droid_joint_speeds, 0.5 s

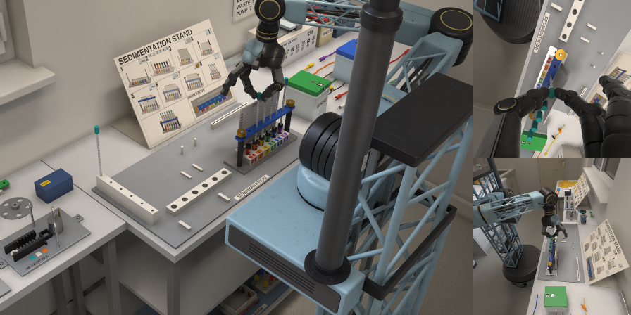R joints 94 80 99 126 -76 89 13, 486 -272 1025, 2 2 -100, 94 34 3, 6, tips 0 -17 174, 30 95 176, 0 12 177, -30 94 176. Torso joints 544. Camera -419 969 1952, 49 -63 -60, -76 -65 6

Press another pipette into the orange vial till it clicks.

[0.00, -0.01, 0.02, 0.00, 0.02, 0.01, -0.04, 0.94, 0.000, -0.035, 0.015, 0.000, 0.000, 0.000, 0.000, 0.055, 0.026, 0.000, 0.000, 0.000, 0.000]
